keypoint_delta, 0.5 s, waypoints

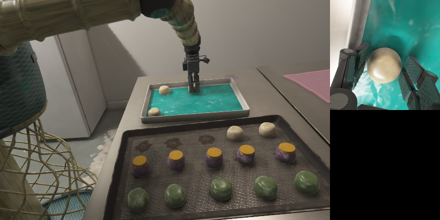R 96 469 1037, 0 100 0, -3 0 -100, 63. Base. Camera 496, -5 49 87, 99 11 0

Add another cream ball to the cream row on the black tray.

R500500500500500485501500515 B500500500
